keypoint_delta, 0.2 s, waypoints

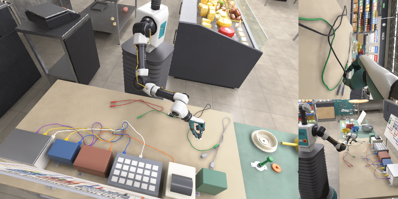R 355 851 478, 28 71 -65, 92 0 40, 7, tips 15 32 125, 15 62 126, 6 45 63, -10 42 57, -22 41 52. Base. Camera 910, 5 75 66, 100 -7 0

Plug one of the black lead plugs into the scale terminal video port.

R483491493488500498477500489t501515495i502486495m500499500r500500500l501499501 B500500500
